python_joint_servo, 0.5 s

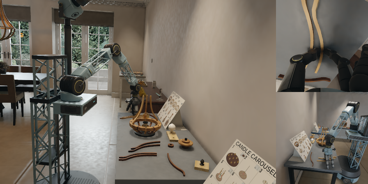R joints -64 55 -9 90 12 36 -70, 449 623 24, 1 0 -100, -49 87 0, 6, tips 0 -16 176, 30 124 158, 0 13 178, -30 123 158. Torso joints 493. Base. Camera 655 -1475 674, -8 98 -20, 99 10 5
arm.servo_j([-1.125, 0.952, -0.160, 1.576, 0.210, 0.627, -1.217])
arm.gripper.move(0.006)
arm.move_thumb(0.000, -0.016, 0.176)
arm.move_index(0.030, 0.124, 0.158)
arm.move_middle(0.000, 0.013, 0.178)
arm.move_ring(-0.030, 0.123, 0.158)
torso.move(0.493)
base.move(0.000, 0.000, 0.000)

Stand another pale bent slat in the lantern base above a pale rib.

arm.servo_j([-1.133, 0.936, -0.174, 1.580, 0.224, 0.640, -1.237])
arm.gripper.move(0.000)
arm.move_thumb(0.000, -0.006, 0.172)
arm.move_index(0.030, 0.108, 0.169)
arm.move_middle(0.000, -0.001, 0.171)
arm.move_ring(-0.030, 0.108, 0.169)
